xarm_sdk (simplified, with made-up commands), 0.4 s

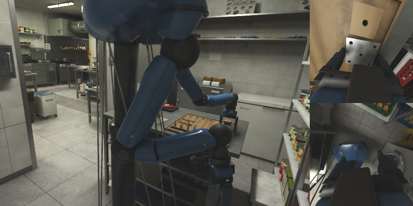R 269 -215 918, 15 0 -99, 8 -100 1, 94. L 567 502 892, 0 0 -100, 89 -46 0, 94. Base. Camera 21 -757 1383, -1 96 -26, 100 2 5
right.set_servo_cartesian([268.7, -215.2, 918.3, 179.4, -8.6, 4.4])
right.set_gripper_position(850)
left.set_servo_cartesian([567.4, 502.2, 891.6, -180.0, 0.0, 62.5])
left.set_gripper_position(847)
base.move(0.0, 0.0, 0.0)

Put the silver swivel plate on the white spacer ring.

right.set_servo_cartesian([268.6, -215.1, 918.4, 179.4, -8.6, 4.4])
left.set_servo_cartesian([566.7, 502.5, 888.1, -180.0, -0.1, 62.5])
base.move(0.2, 0.0, 0.0)
